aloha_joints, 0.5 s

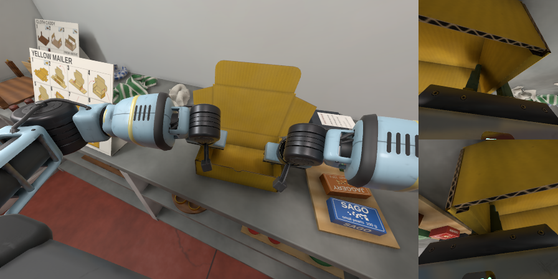R joints 129 28 -109 105 61 -68 85, 585 -102 802, 48 0 -88, -2 100 -1, 9. L joints 114 31 -88 107 51 -90 80, 582 131 820, 51 13 -85, -9 99 9, 30. Torso joints 317. Base. Camera 219 22 1220, 68 19 -70, 27 -96 0
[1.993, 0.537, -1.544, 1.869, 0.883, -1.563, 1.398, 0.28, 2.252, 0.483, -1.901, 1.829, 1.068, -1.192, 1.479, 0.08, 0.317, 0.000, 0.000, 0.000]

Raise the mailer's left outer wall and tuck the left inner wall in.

[1.979, 0.558, -1.561, 1.875, 0.866, -1.577, 1.403, 0.12, 2.251, 0.480, -1.902, 1.839, 1.043, -1.187, 1.495, 0.00, 0.316, 0.000, 0.000, 0.000]
